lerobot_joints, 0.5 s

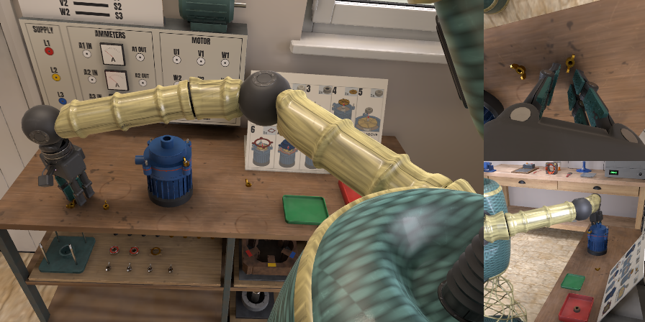R joints 96 -13 75 63 96 83 -56, 754 348 27, 9 -11 -99, 76 65 0, 26. Torso joints 557. Base. Camera -17 257 693, 71 -35 -62, -38 -92 7
{"j1.pos": 95.8, "j2.pos": -13.0, "j3.pos": 75.1, "j4.pos": 62.9, "j5.pos": 95.8, "j6.pos": 82.9, "j7.pos": -56.0, "grip.pos": 23, "t1.pos": 556.8, "forward.pos": 0.0, "left.pos": 0.0, "turn_left.pos": 0.0}

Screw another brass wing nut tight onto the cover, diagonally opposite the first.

{"j1.pos": 95.7, "j2.pos": -13.0, "j3.pos": 75.0, "j4.pos": 62.8, "j5.pos": 95.8, "j6.pos": 82.8, "j7.pos": -56.0, "grip.pos": 0, "t1.pos": 556.8, "forward.pos": 0.0, "left.pos": 0.0, "turn_left.pos": 0.0}
